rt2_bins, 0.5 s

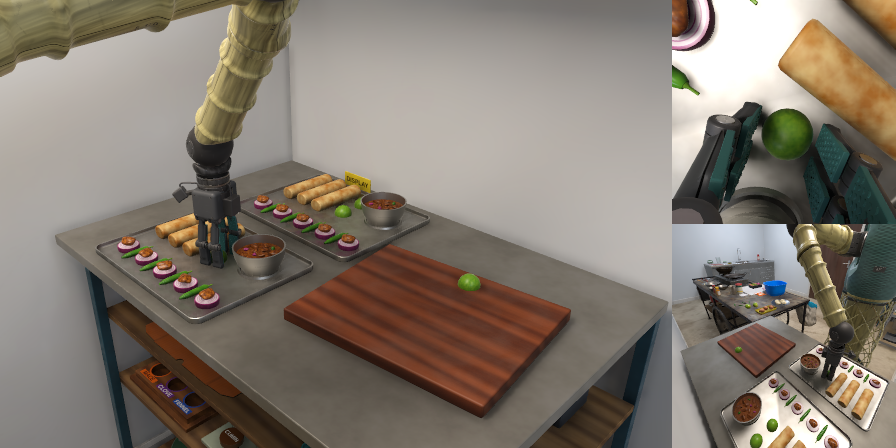R 739 -53 23, 0 0 -100, 99 12 0, 48. Base. Camera -115 -866 639, 76 48 -43, 53 -85 0

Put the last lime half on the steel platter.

0 134 107 174 128 128 126 145 128 128 128
